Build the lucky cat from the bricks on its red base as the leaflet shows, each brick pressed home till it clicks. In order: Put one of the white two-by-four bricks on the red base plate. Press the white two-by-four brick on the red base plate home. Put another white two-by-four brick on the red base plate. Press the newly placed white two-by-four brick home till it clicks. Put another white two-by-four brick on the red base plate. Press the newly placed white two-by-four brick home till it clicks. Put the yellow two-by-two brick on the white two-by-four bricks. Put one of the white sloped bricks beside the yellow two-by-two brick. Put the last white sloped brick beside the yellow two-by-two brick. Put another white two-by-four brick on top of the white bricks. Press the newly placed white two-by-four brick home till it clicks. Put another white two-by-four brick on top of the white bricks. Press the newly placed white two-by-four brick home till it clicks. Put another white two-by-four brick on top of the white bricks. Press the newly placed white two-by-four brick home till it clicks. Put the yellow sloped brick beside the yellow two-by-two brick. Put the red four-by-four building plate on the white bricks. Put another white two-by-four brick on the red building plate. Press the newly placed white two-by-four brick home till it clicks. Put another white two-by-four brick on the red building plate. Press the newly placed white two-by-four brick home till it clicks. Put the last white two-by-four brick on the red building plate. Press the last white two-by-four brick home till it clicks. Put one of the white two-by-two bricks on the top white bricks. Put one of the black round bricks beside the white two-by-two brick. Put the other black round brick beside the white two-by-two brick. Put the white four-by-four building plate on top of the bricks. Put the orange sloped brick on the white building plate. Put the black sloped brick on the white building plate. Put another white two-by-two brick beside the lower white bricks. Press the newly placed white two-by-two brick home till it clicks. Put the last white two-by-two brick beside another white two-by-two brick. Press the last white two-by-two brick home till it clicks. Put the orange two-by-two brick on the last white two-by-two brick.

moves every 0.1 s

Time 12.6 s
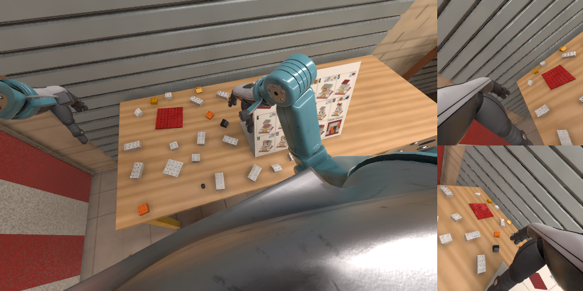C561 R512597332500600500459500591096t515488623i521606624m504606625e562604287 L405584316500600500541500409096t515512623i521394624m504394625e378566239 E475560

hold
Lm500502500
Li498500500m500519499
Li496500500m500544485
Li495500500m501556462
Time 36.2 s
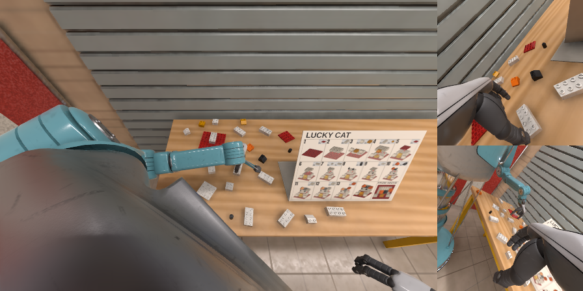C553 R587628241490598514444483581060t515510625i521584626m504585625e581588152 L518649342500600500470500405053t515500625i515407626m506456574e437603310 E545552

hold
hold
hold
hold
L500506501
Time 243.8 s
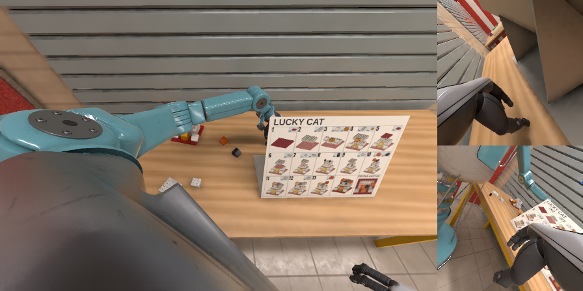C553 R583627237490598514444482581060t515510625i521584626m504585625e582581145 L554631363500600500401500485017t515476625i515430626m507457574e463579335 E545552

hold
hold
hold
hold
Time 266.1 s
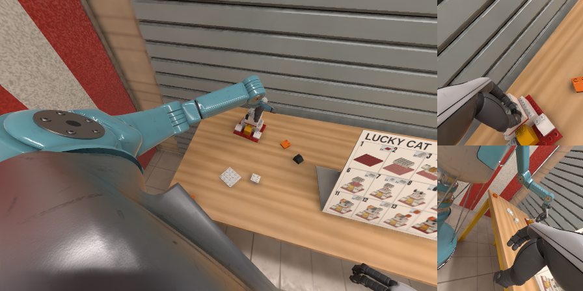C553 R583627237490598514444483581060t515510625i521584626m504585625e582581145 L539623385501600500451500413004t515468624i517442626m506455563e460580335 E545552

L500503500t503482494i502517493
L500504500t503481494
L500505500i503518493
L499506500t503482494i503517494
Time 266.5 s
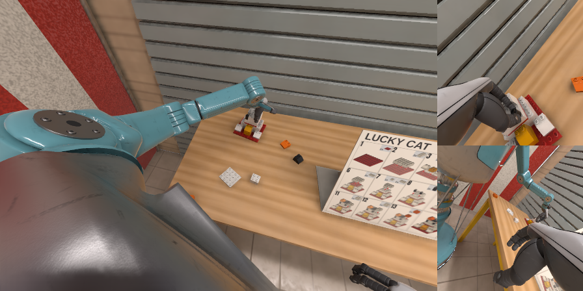C553 R583627237490598514444483581060t515510625i521584626m504585625e582581145 L539624385501600500451500413003t516467624i516443626m506455563e460581335 E545552

L499506500
hold
L499505500500500501500
L500504500
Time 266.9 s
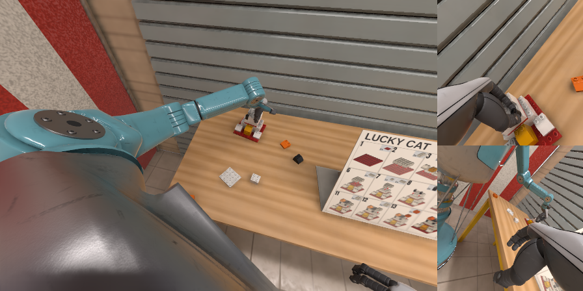C553 R583627237490598514444483581060t515510625i521584626m504585625e582581146 L539624385501600500451501413003t516467624i516443626m506455563e460581335 E545552

L500503500
L500502500
hold
hold
L500500500500500500500
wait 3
L500501500t501489497i501511496
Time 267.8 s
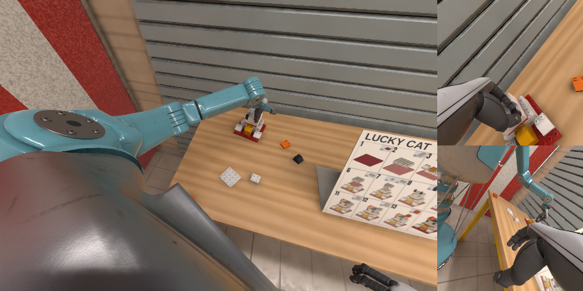C553 R583627237490598514444483581060t515510625i521584626m504585625e582581145 L539624385500600500451500413004t516468624i516443626m506455563e460581335 E545552

L500502501t500498500i500502500
Lt500501500i500499500
L500502500t500501500i500498500
Lt500502499i500498499
Li500497500
Lt500505500i499491500m500501503
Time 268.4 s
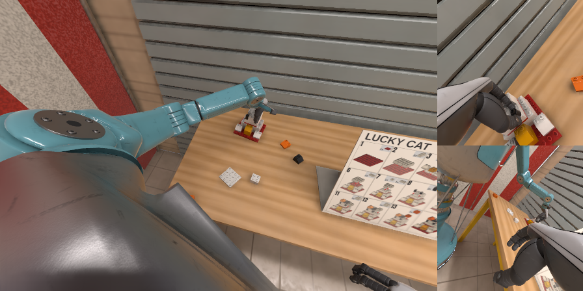C553 R583627237490598514444483581060t515510625i521584626m504585625e582581145 L539624385500600500451501413007t516470624i516441626m506455563e460581335 E545552

Lt500503500i499491500m500501504
Lt500501500i499492499m500503506
L500501501t500498500i499495499m500500507
Lm500499505
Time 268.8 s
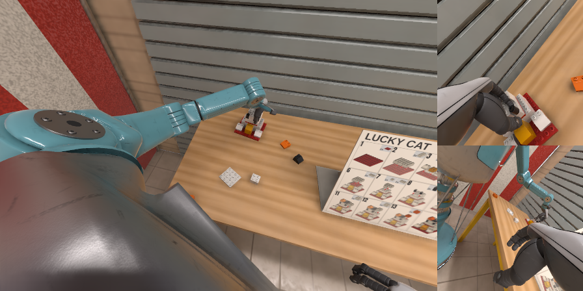C553 R583627237490598514444483581060t515510625i521584626m504585625e582581145 L539625385500600500451501413012t515473624i515433625m507458569e460581335 E545552

Lm500499503
L500499500i500501500m500500502
L500498499m500500502
L499495499i500503500m500500502
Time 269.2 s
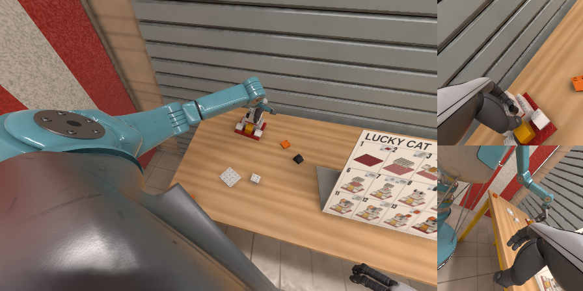C553 R583627237490598514444483581060t515510625i521584626m504585625e582581145 L539624385500600500451500413012t516471624i515431625m507457572e460581335 E545552

L500489499i500504500m500500502
L500485500i500505500
L500485500
L500488500i500502500
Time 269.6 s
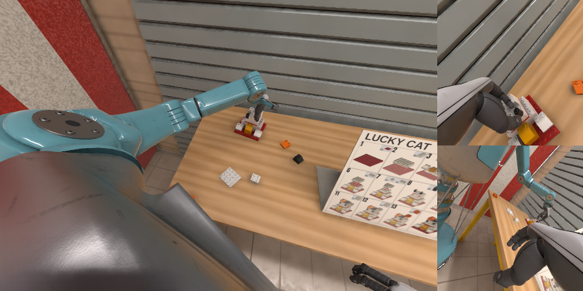C553 R583627237490598514444483581060t515510625i521584626m504585625e582581145 L539619385500600500451500413010t516471624i515435625m507457574e459579336 E545552

hold
hold
L500500500
hold
L501498502t499505500i500495500
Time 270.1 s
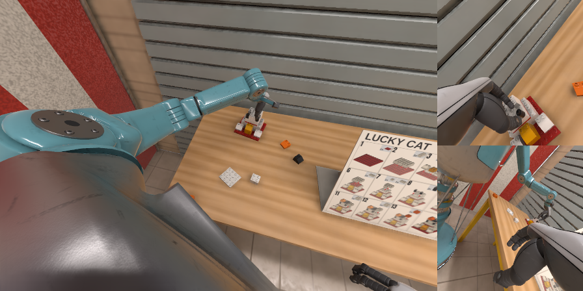C553 R583627237490598514444483581060t515510625i521584626m504585625e582581145 L539617385500600500451500413010t516471624i515435625m507457574e459579336 E545552

L503494506t499511500i500489500
L507492511t500514500i500486500
L511496518
L513501520
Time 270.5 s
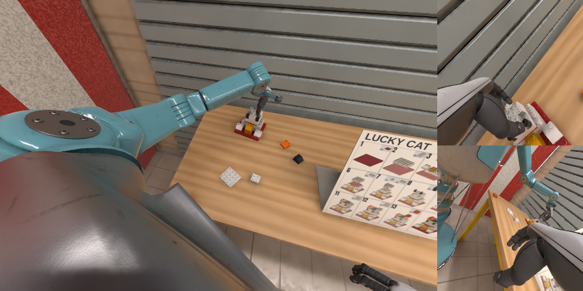C553 R583627237490598514444483581060t515510625i521584626m504585625e582581145 L543615391500600500451500413030t515484624i515422625m507457574e464576337 E545552

L510506516t500502500
L505508510
L502509504
L500508501
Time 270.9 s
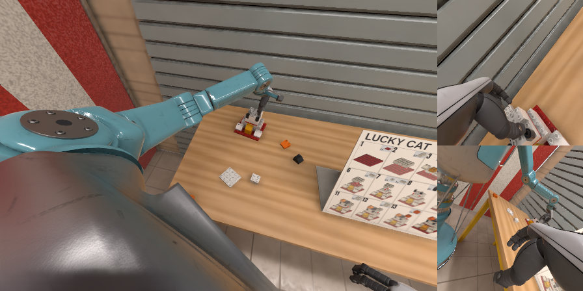C553 R583627237490598514444483581060t515510625i521584626m504585625e582581145 L545618394500600500451500413032t515486624i515421625m507457574e469575336 E545552

L500508500
L500507500
L500506500
L499507500
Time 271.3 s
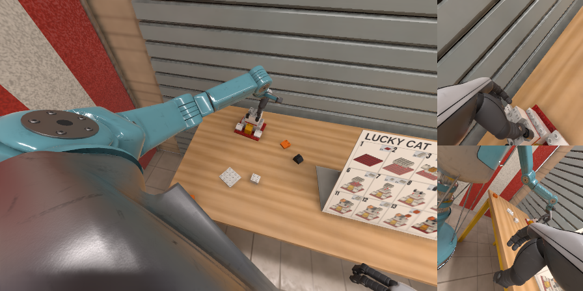C553 R583627237490598514444483581060t515510625i521584626m504585625e582581146 L545620394501600500451501413031t515486624i515421625m507457574e470575336 E545552

hold
hold
L499504499
L499502499
L499498499
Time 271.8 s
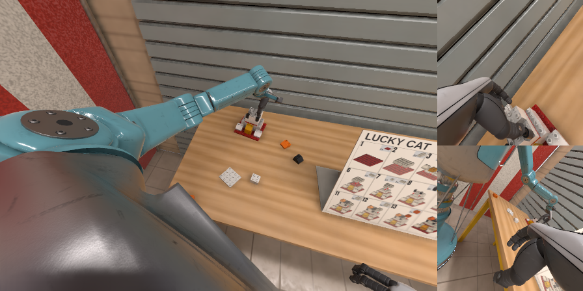C553 R583627237490598514444483581060t515510625i521584626m504585625e582581145 L545620394500600500451500413031t515485624i515421625m507457574e470575336 E545552

L500493500t500501500
L500488500
L500488500
L500493500
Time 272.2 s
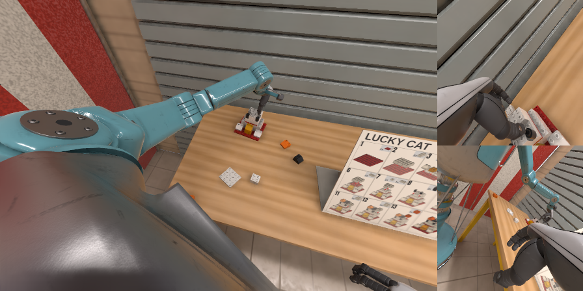C553 R583627237490598514444483581060t515510625i521584626m504585625e582581145 L545616394500600500451500413032t515486624i515421625m507457574e469574337 E545552

hold
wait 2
Lt500502501i500497501
Lt500509501i500489501
Lt500518500i500482500
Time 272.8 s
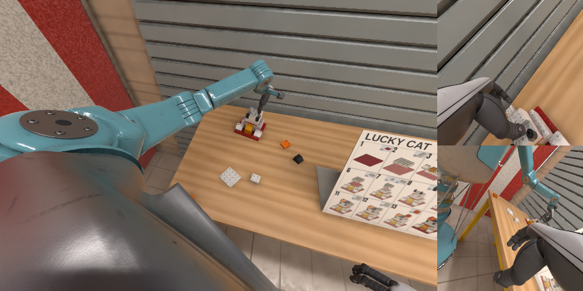C553 R583627237490598514444483581060t515510625i521584626m504585625e582581145 L545616394500600500451500413036t515489625i515417626m507457574e469574337 E545552

Lt500522499i500481499
Lt500519498i500484498
hold
hold
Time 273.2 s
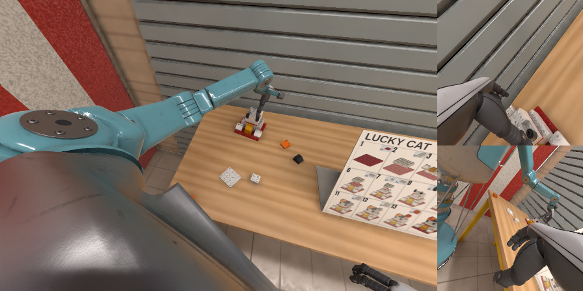C553 R583627237490598514444483581060t515510625i521584626m504585625e582581145 L545616394500600500451500413070t515511623i515397624m507457574e469574337 E545552

hold
hold
hold
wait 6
L496497492500502500500t500491502i500505501
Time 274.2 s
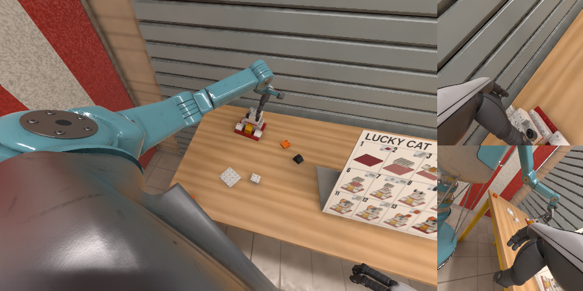C553 R583627237490598514444483581060t515510625i521584626m504585625e582581145 L545615394500600500451500413070t515512623i515397625m507457574e469574337 E545552

L491495483500507500500t500485502i500510501
L484498472500517500500t500484500i500512501
L479503462499526500500t500488496i500507499e453506502
L477507456499533500500t500491490i500507492
